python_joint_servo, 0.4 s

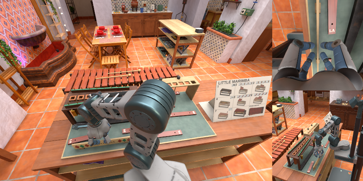R joints -39 -14 -10 140 -2 49 100, 324 301 106, 0 3 -100, 71 -71 -2, 32, tips 0 -26 157, 26 0 157, 0 26 158, -26 0 157. Torso joints 586. Base. Head -8 43. Camera 22 152 724, 73 -10 -68, -14 -99 0
arm.servo_j([-0.683, -0.251, -0.179, 2.440, -0.031, 0.859, 1.743])
arm.gripper.move(0.032)
arm.move_thumb(0.000, -0.026, 0.157)
arm.move_index(0.026, 0.000, 0.157)
arm.move_middle(0.000, 0.026, 0.158)
arm.move_ring(-0.026, 0.000, 0.157)
torso.move(0.586)
base.move(0.000, 0.000, 0.000)
head.move(-0.138, 0.749)

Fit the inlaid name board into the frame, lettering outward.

arm.servo_j([-0.682, -0.251, -0.166, 2.444, -0.030, 0.841, 1.740])
arm.gripper.move(0.033)
arm.move_index(0.026, 0.000, 0.158)
arm.move_middle(0.000, 0.026, 0.157)
arm.move_ring(-0.026, 0.000, 0.158)
